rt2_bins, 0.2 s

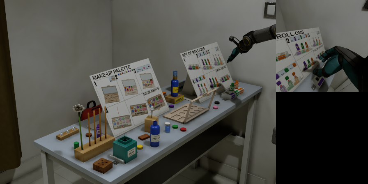R 609 -111 239, 52 21 -83, 37 -93 0, 35, tips 12 15 105, 18 63 106, 4 63 105. Base. Camera -439 1549 739, 69 -64 -34, -68 -73 0

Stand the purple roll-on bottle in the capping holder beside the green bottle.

0 128 128 128 128 128 128 143 128 128 128 128 128 128 128 128 128 120 163 122
